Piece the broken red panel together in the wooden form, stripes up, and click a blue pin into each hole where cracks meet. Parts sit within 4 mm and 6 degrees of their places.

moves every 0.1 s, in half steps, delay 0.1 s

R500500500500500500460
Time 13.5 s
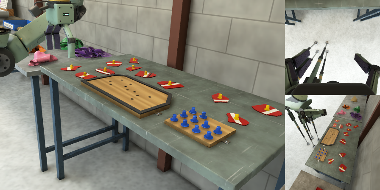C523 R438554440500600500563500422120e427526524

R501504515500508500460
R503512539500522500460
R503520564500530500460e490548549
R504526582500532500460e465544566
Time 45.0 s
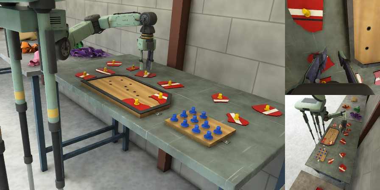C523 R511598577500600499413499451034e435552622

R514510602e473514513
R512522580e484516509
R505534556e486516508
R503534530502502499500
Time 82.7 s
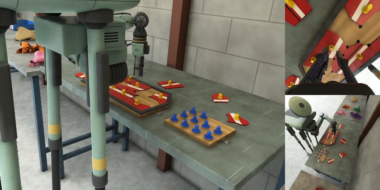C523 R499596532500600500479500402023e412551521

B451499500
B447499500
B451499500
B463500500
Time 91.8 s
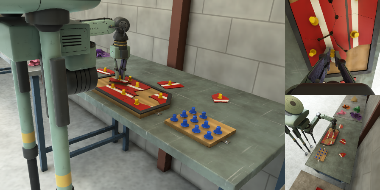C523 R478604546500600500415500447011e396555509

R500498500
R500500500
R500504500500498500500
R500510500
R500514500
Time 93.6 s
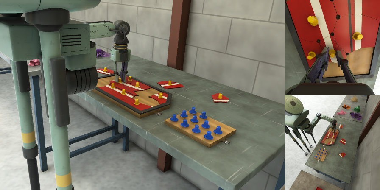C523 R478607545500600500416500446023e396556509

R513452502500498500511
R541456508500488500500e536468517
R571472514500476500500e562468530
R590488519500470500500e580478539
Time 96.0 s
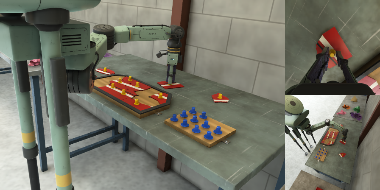C523 R544611559500600500481500402021e461554524

hold
hold
R498472501
R493446499500502500500e496466493
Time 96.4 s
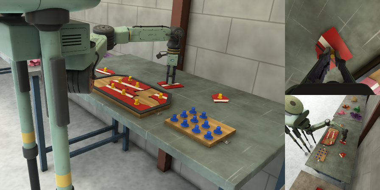C523 R544611558500600500481500402012e460555525

R473432496500516500500
R452436492500530500500
R428456489499536498500
R410478485498536501500
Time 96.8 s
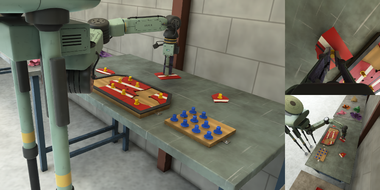C523 R537598557500600501467501406011e455548524

R405494483498536501500e404496495
R405500483498538501500e406496490
R401500485498538501500e406502485
R400500484498538501500e405508481
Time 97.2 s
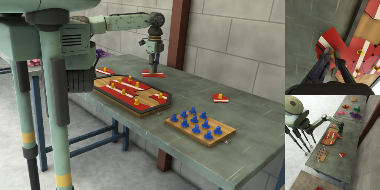C523 R516596554500600501442501418011e435546522

R405502483498536501500e410508476
R402502483498538501500e412510472
R403500484498536501500e415516469
R400500484498536501500e416516463
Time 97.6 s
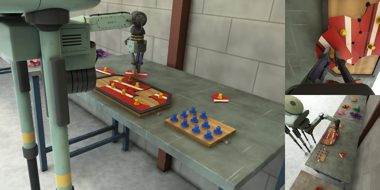C523 R495596550501600500422501437011e414548517

R403500484498536501500e421514459
R403502484498538501500e423516455
R405500483499538503500e428500448
R403502484499538503500e427488437
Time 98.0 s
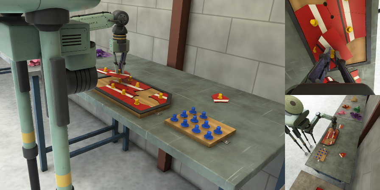C523 R474596546501600500408501461011e397552508

R410508485500536500500e433500439
R418520487500534500500e443522449
R443532492498526501500e462530468
R469538494498514501500e480526484
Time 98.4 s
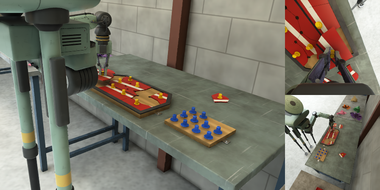C523 R456599543501600500401501486011e382553495

R489526497
R497510499
hold
hold
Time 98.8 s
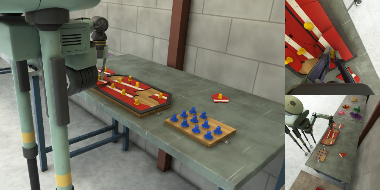C523 R453604543500600500401500490011e379557493

R501502502500504500500
R501506502500506500500
R500508500
R500508500
R500508500
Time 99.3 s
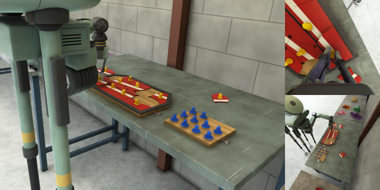C523 R453605543500600500400500492011e379557493

R500510500
R500508500
R500506500
hold
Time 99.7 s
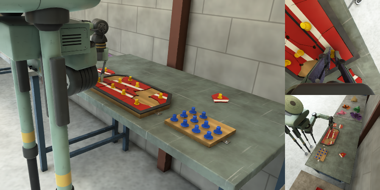C523 R453607543500600500400500492011e379559493

hold
hold
R500500500500500500512
hold
hold
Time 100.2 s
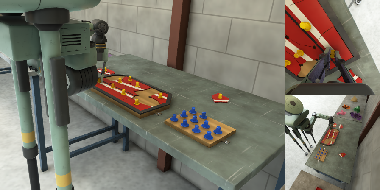C523 R453607543500600500400500492012e379559493

hold
hold
hold
R498486501
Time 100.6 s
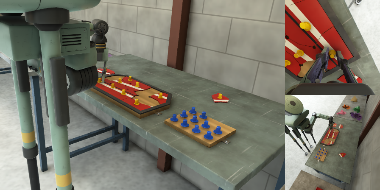C523 R453607543500600500400500492023e379559493

R497462504
R486452521500492500510e506470499
R468462547500480500500e507472501
R455478568500472500500e507488505
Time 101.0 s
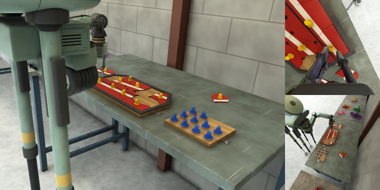C523 R451600546500600500401500488025e380555493

R448492580500468500500e510494510
R446500581500468500500e515494515
R444500585501466502500
R446504581501468502500
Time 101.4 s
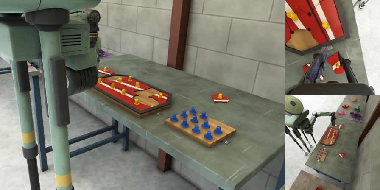C523 R440598563501600499406500465033e382553495

R450512575503468501500e519504522
R459524563503468501500e517504518
R471534543503468501500
R484532525501474502500
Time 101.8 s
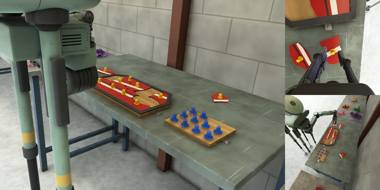C523 R430601578501600499417500444033e386554500

R496516509501488502500
hold
hold
hold
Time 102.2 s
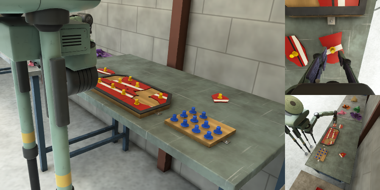C523 R429604580500600500422500437033e387556501

R497522499500500500494
R497542499500500500490
R500540500
R500522500500500500472
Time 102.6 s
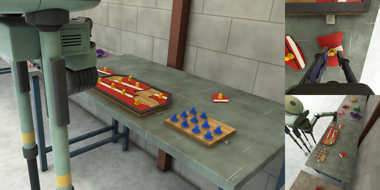C523 R428610579500600500422500437024e386559501

hold
hold
hold
R502472499
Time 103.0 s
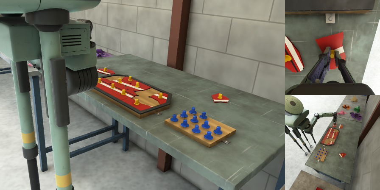C523 R428612579500600500422500437012e386560501

R508444493502496499500e504468498
R526430481502484499500e504458495
R545436466500470500500e507458496
R568458449498462501500e505472497
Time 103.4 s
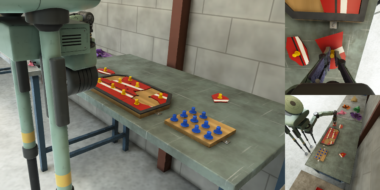C523 R432600577500600501428501431011e386555500

R582482437498462501500e503482496
R589496434500462500500e508482502
R589500434499462498500e512482505
R591500433499462498500e516482509
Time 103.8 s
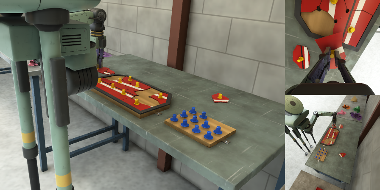C523 R450596563499600501451500413011e387549499

R589500434499462498500e524482514
R591502433499460498500e526478515
R591502433499460498500e533476519
R593500432499460498500e541474521
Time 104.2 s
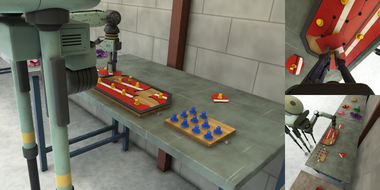C523 R469597549500600501478500403011e392545502

R589500434499462498500e545472521
R591500433499462498500e550488530
R591500433499460498500e555506538
R591500433499460498500e561502537
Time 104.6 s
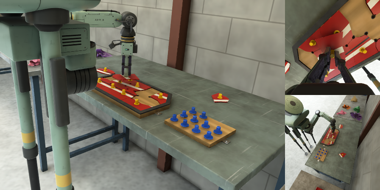C523 R489596535500600500505500400011e401540507

R589500434500460500500e569508540
R584506436500462500500e571506534
R576518443499464498500e566496526
R555532459499472498500
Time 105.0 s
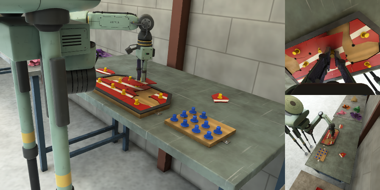C523 R508598521500600500534500406011e416541515

R529538478499484498500
R513530491
hold
hold
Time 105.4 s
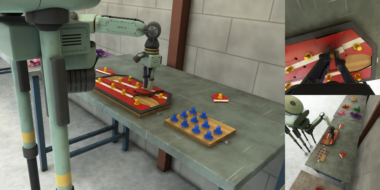C523 R514604516500600500543500410011e423542518

hold
R501502502500504500500
R501506502500506500500
R500506500
